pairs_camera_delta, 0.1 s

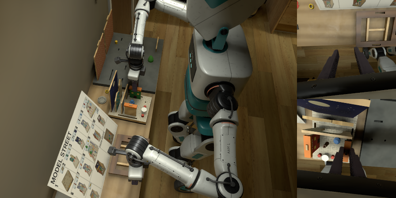R -67 -59 1388, -5 57 82, 20 -80 57, 17. L -52 302 1068, -6 57 82, 3 -82 58, 45. Base. Camera 1207, 6 -57 -82

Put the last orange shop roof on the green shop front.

R: position x=+0 y=+0 z=+2 rotation rx=+0.2 ry=+0.2 rz=-0.2 grip=-8 | L: position x=+0 y=+0 z=+0 | base forward=+0 left=+0 turn_left=+0.0
